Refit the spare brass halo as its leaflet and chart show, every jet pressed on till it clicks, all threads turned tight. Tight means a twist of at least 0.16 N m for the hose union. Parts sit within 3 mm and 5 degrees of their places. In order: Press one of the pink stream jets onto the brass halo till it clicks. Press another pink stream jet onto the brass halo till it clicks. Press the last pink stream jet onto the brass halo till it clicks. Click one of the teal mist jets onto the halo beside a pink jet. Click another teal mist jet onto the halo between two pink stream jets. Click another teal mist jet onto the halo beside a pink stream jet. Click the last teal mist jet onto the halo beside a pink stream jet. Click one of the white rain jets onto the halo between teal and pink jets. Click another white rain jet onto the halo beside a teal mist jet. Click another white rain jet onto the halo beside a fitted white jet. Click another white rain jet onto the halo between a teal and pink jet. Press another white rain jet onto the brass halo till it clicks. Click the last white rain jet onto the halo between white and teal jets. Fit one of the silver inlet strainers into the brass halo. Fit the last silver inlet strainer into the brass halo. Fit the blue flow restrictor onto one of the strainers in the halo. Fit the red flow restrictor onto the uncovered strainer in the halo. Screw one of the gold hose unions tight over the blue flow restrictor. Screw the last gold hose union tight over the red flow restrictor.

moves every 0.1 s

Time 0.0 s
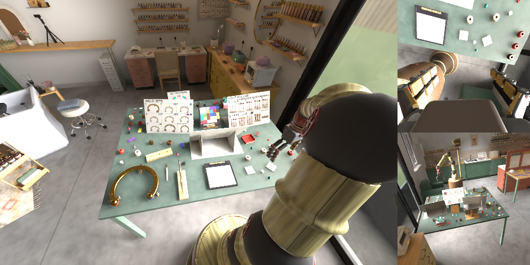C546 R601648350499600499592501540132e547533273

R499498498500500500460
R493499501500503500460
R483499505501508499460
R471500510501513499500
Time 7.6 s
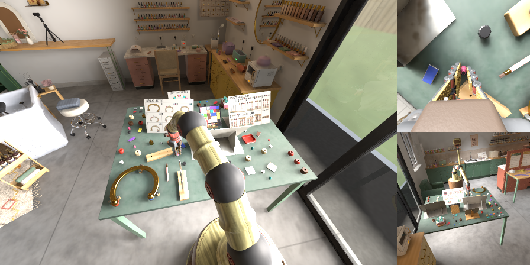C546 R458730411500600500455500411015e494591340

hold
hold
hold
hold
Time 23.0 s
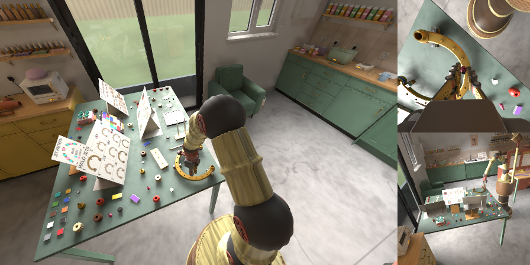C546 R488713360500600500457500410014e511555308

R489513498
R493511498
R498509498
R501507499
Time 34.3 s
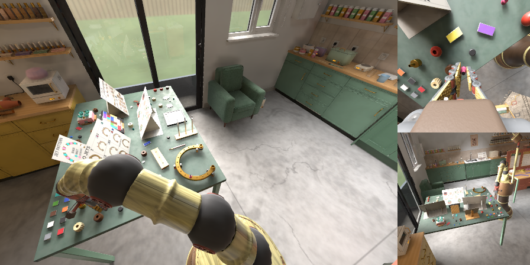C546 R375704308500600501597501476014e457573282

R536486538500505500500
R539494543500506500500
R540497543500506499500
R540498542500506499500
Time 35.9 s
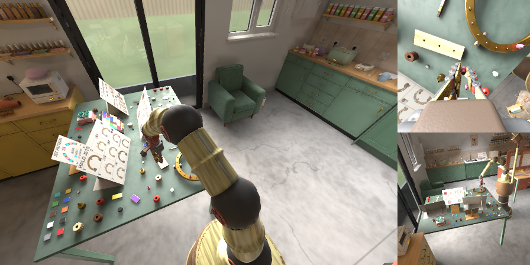C546 R438700378499600500583501445014e490565314

R540499542500506499500
R539498542501506499500
R539498542501506500500
R539498542501505500500
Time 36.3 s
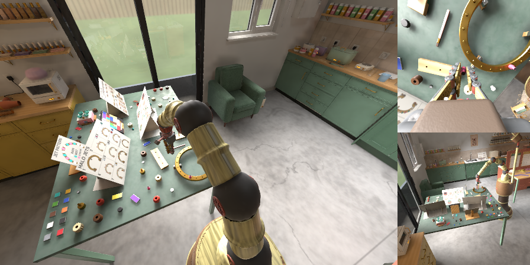C546 R454701396499600500578500438014e497568323

R534504536501505500500
R523515525
R512521513501502499500
R504519504
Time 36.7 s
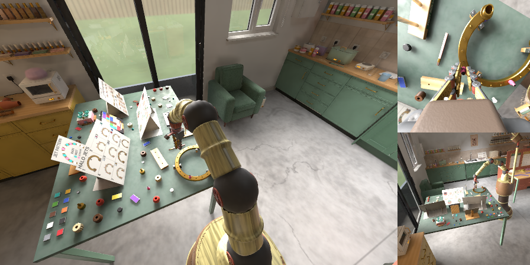C546 R463706407500600500575500434014e500574330

R501513500
R501508498
R501504498
hold
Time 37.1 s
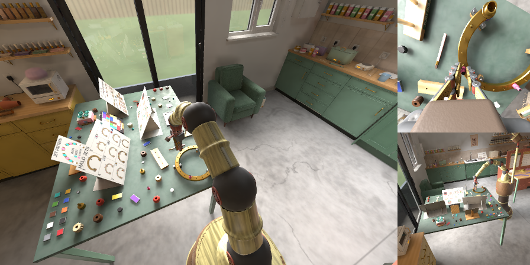C546 R464711408500600501575500434014e500576332

hold
hold
hold
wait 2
R501508499
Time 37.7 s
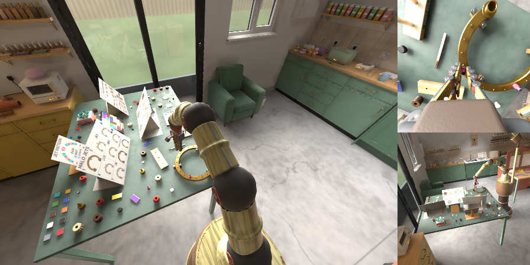C546 R464711408500600501575500434014e500576332

R501517499
R501520499
R500514500
R501510499
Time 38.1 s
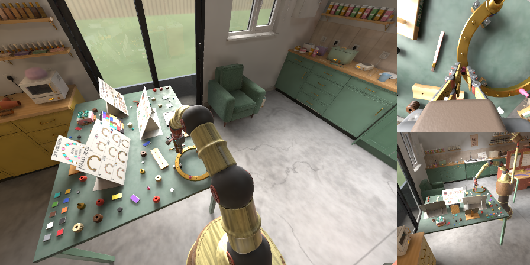C546 R464719407500600500575500434014e499581334

R501507499
R501507500
R501510500
R501514500
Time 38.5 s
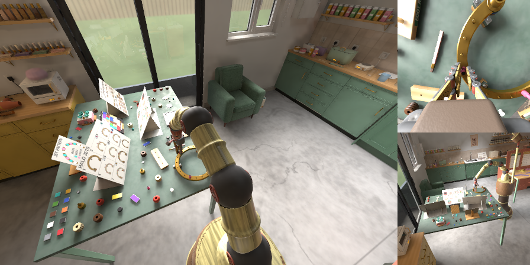C546 R463721408500600501575500434014e498583336

R501516500
R501514499
R501512499
R501508499
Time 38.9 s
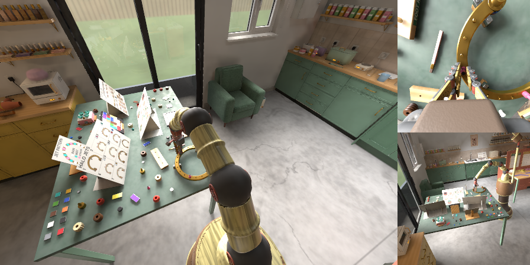C546 R462722410500600501575500434014e497584338

R501504499
R501500499
R501497499
R501496499
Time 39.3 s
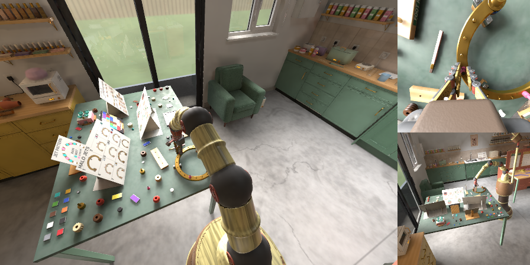C546 R463722408500600500575500434014e498583336

hold
hold
R501496499500500501513
hold
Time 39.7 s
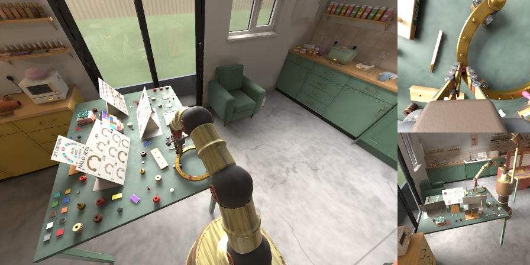C546 R464722407500600500575500434014e498582335

hold
R501496499500500500500
hold
hold
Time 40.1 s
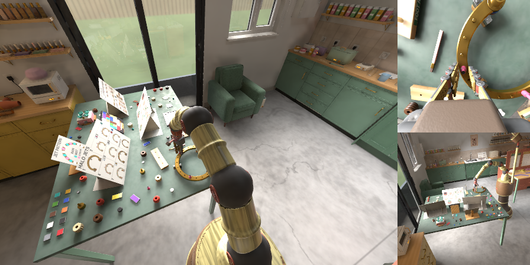C546 R463721407500600500575500434027e498582335

R501492500
R501480500
R501465499
R501453497500499500500
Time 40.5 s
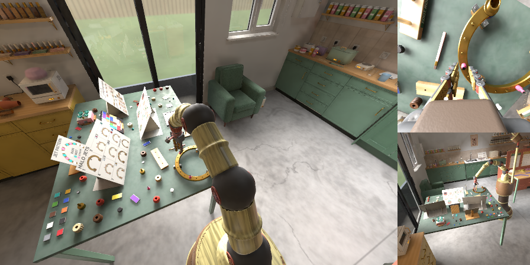C546 R463714407500600500575500434027e500578332

R495456489500495500500
R484469476500488500500
R476485465499483499500
R472494462499481499500
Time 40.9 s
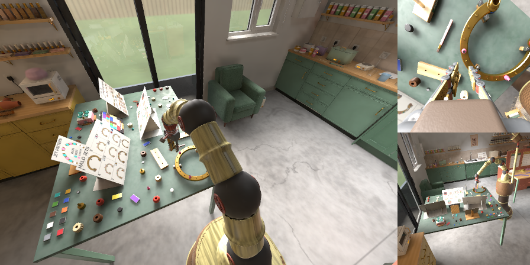C546 R456700397500600501586500449027e498568324

R472499461499481500500
R473499461500481500500
R474498462500481500500
R474498461499481500500
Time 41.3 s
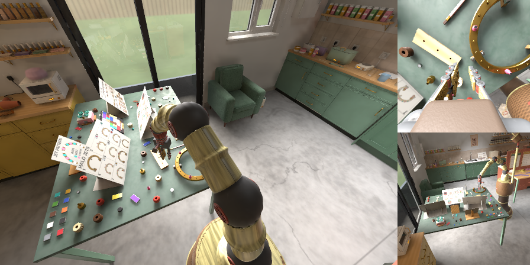C546 R445701383501600501596500471027e493565316

R473499461499481501500
R472498461500481501500
R473498461500481500500
R473499461499481500500
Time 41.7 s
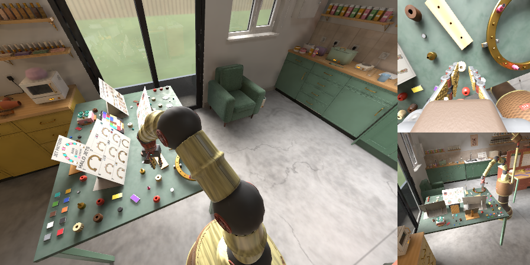C546 R432701365501600501600499502027e488562308

R473499462499480500500
R473499461499480500500
R475504463500482501500
R478515467500484501500
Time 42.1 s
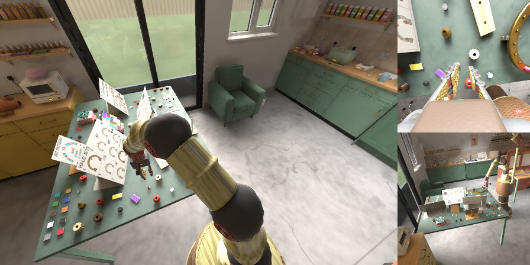C546 R422702352500600501596499527027e482562301

R485526477499489500500
R493534490499495500500
R499532498
R502523500500500501500
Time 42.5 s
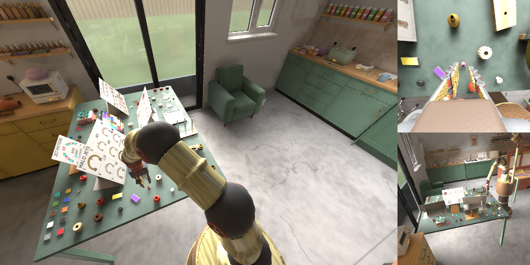C546 R417716346501600500593499537027e476569302

R502512500
R502506499
R502503499
R501501500
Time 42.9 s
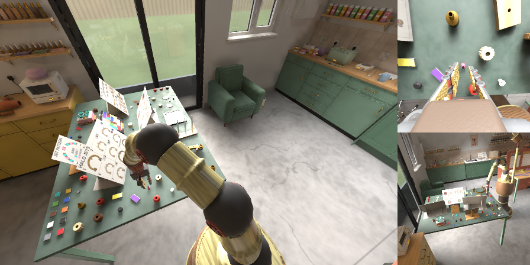C546 R417719346500600501593500537027e474571303

hold
hold
hold
R501509497
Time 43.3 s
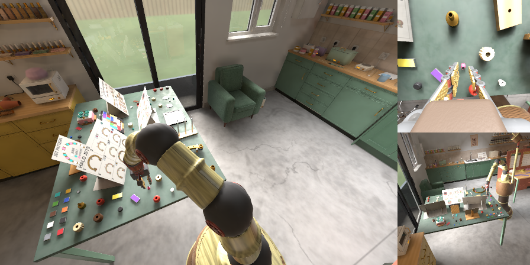C546 R417719346500600501593500537027e474571303

R501520495
R502525496
R501520499
R502514499
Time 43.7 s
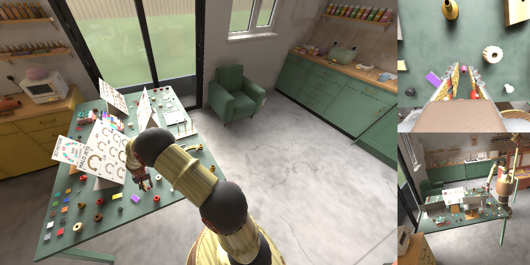C546 R417730345501600500593499537027e471577305

R502507499
R501502500
hold
hold
hold
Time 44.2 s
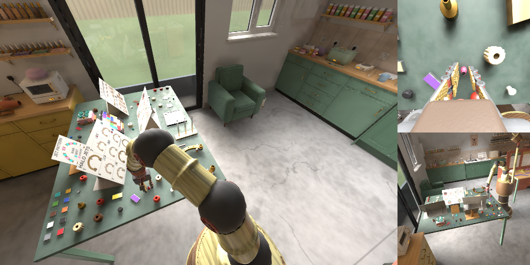C546 R417731345500600501593500537027e470579306

R501498499500500500473
hold
hold
hold
hold
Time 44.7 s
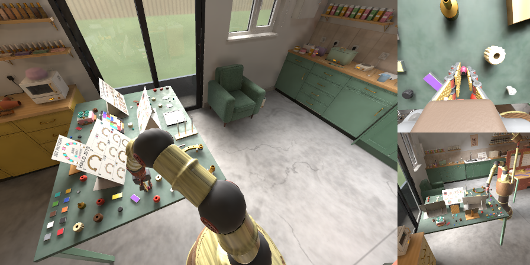C546 R417731345500600501593499537015e470579306

hold
hold
hold
hold
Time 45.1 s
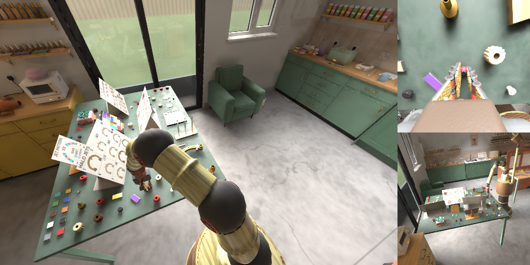C546 R417731345500600501593499537014e470579306

hold
R502492500
R502482500
R501470499
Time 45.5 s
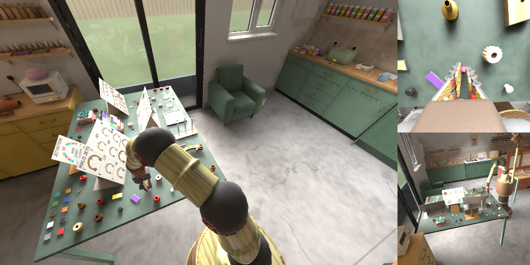C546 R418729345500600501593500537014e471577305

R501461499
R502454500
R504450502
R513454508499501500500
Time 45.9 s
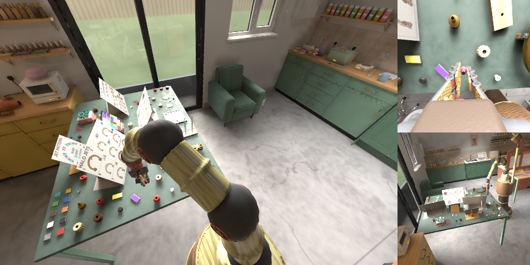C546 R418708345500600501593500537014e477566300

R525464517499503500500
R536478525500504500500
R541490530500505500500
R543497532500505499500
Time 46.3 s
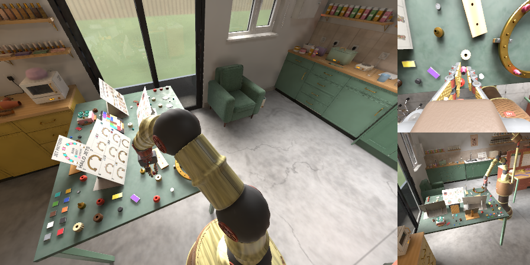C546 R432701356499600500595501531014e487559302

R543499531500505499500
R543499531501505499500
R544498531501505499500
R544498531501505499500
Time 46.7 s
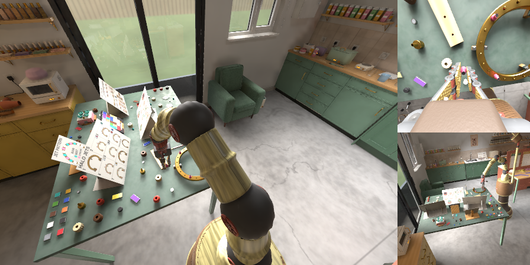C546 R450701369500600500597500524014e496559308

R543499531501505500500
R535506525500504500500
R520517514
R508522505
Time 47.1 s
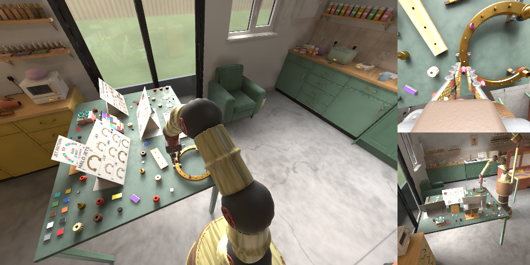C546 R461706378499600499598501519014e500561314

R501519500
R500511499
R501506498501500500500
R502502499
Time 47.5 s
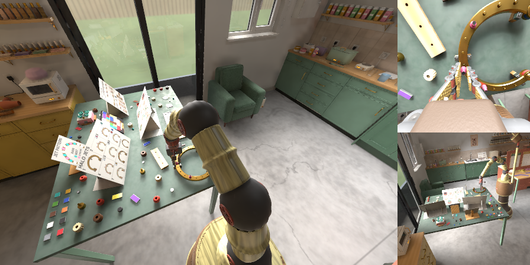C546 R462711378500600500598500519014e500564316

R502501499
hold
hold
hold
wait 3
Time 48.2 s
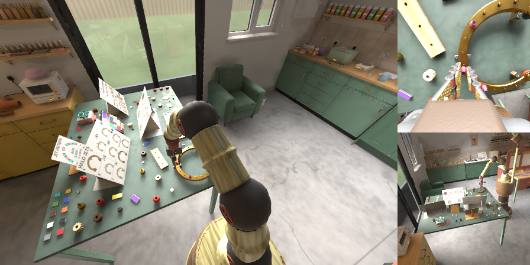C546 R462711378500600500598500519014e499564316

R502507500
R502515500
R502517500
R501512501
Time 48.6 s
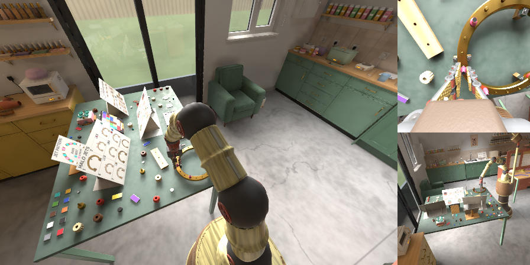C546 R462716378500600500598500519014e498568319

R501508500
R502508499
R501508499
R501509499
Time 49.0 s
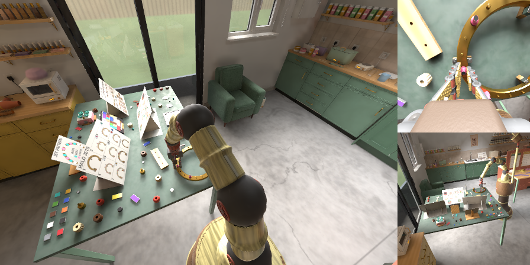C546 R462720379500600500598500519014e497570321

R501513499
R501515499
R501514499
hold
